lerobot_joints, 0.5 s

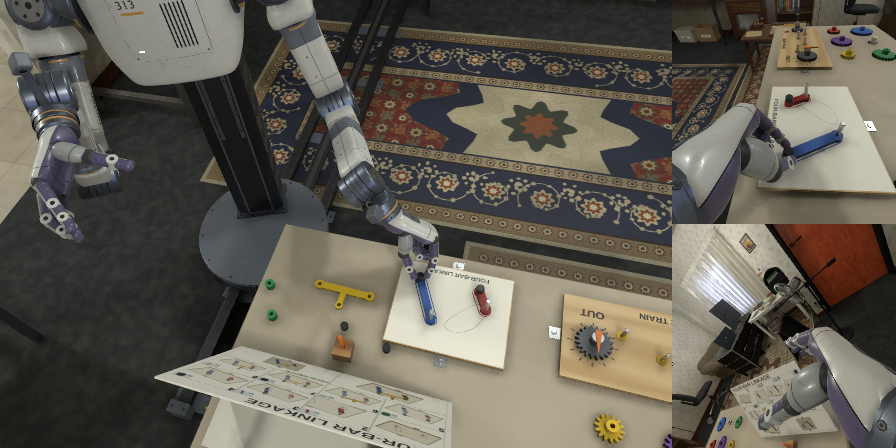R joints 31 1 -20 133 4 -83 96, 554 -35 431, 55 81 -21, 82 -57 -7, 96, tips 15 -12 123, 21 106 124, 4 106 125, -13 107 122, -28 104 102. L joints 0 14 8 104 -20 -71 96, 527 439 38, 55 -3 -83, -5 -100 0, 3, tips 15 -34 124, 16 -59 126, 7 -44 67, -10 -40 59, -21 -40 54. Torso joints 677. Base. Camera 1022 315 949, -58 -3 -82, 9 99 -10
{"right_j1.pos": 30.6, "right_j2.pos": 1.0, "right_j3.pos": -19.9, "right_j4.pos": 132.6, "right_j5.pos": 3.6, "right_j6.pos": -83.1, "right_j7.pos": 95.6, "right_grip.pos": 100, "right_thumb_x.pos": 14.9, "right_thumb_y.pos": -12.0, "right_thumb_z.pos": 123.1, "right_index_x.pos": 21.1, "right_index_y.pos": 105.6, "right_index_z.pos": 124.2, "right_middle_x.pos": 3.9, "right_middle_y.pos": 106.3, "right_middle_z.pos": 125.3, "right_ring_x.pos": -12.5, "right_ring_y.pos": 106.7, "right_ring_z.pos": 121.6, "right_little_x.pos": -28.1, "right_little_y.pos": 104.4, "right_little_z.pos": 102.2, "left_j1.pos": -0.2, "left_j2.pos": 14.3, "left_j3.pos": 8.0, "left_j4.pos": 103.7, "left_j5.pos": -20.3, "left_j6.pos": -71.2, "left_j7.pos": 95.9, "left_grip.pos": 3, "left_thumb_x.pos": 14.5, "left_thumb_y.pos": -33.5, "left_thumb_z.pos": 124.4, "left_index_x.pos": 15.6, "left_index_y.pos": -58.9, "left_index_z.pos": 125.5, "left_middle_x.pos": 6.6, "left_middle_y.pos": -43.9, "left_middle_z.pos": 67.3, "left_ring_x.pos": -9.7, "left_ring_y.pos": -40.1, "left_ring_z.pos": 59.2, "left_little_x.pos": -21.2, "left_little_y.pos": -39.6, "left_little_z.pos": 54.0, "t1.pos": 676.5, "forward.pos": 0.0, "left.pos": 0.0, "turn_left.pos": 0.0}

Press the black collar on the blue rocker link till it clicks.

{"right_j1.pos": 30.5, "right_j2.pos": 1.0, "right_j3.pos": -19.9, "right_j4.pos": 132.7, "right_j5.pos": 3.6, "right_j6.pos": -83.1, "right_j7.pos": 95.6, "right_grip.pos": 100, "right_thumb_x.pos": 14.9, "right_thumb_y.pos": -12.0, "right_thumb_z.pos": 123.1, "right_index_x.pos": 21.1, "right_index_y.pos": 105.6, "right_index_z.pos": 124.3, "right_middle_x.pos": 3.9, "right_middle_y.pos": 106.3, "right_middle_z.pos": 125.3, "right_ring_x.pos": -12.6, "right_ring_y.pos": 106.7, "right_ring_z.pos": 121.6, "right_little_x.pos": -28.2, "right_little_y.pos": 104.3, "right_little_z.pos": 102.2, "left_j1.pos": -0.4, "left_j2.pos": 14.2, "left_j3.pos": 8.0, "left_j4.pos": 103.9, "left_j5.pos": -20.4, "left_j6.pos": -71.0, "left_j7.pos": 96.0, "left_grip.pos": 0, "left_thumb_x.pos": 15.2, "left_thumb_y.pos": -38.0, "left_thumb_z.pos": 122.9, "left_index_x.pos": 16.1, "left_index_y.pos": -53.9, "left_index_z.pos": 124.0, "left_middle_x.pos": 6.6, "left_middle_y.pos": -43.9, "left_middle_z.pos": 64.3, "left_ring_x.pos": -9.8, "left_ring_y.pos": -40.9, "left_ring_z.pos": 57.9, "left_little_x.pos": -21.2, "left_little_y.pos": -40.6, "left_little_z.pos": 52.0, "t1.pos": 676.8, "forward.pos": 0.0, "left.pos": 0.0, "turn_left.pos": 0.0}
